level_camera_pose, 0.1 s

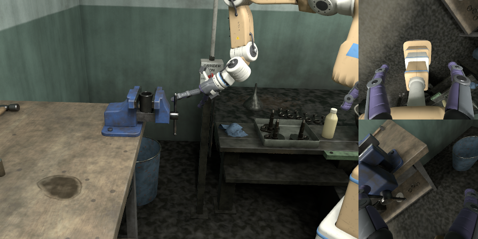R 33 450 1072, -75 64 16, 52 42 74, 126, tips 0 -100 127, 0 102 129. L 408 241 547, 0 100 0, -70 0 72, 126, tips 0 75 146, 0 -74 147. Camera 1400, 1 43 90, 100 -3 0
R508612518425564516552542574126t500500500i500500500 L602560387500600500430500572126t500500500i500500500

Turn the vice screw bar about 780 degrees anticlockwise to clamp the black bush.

R508612509425564515551543574126t500492492
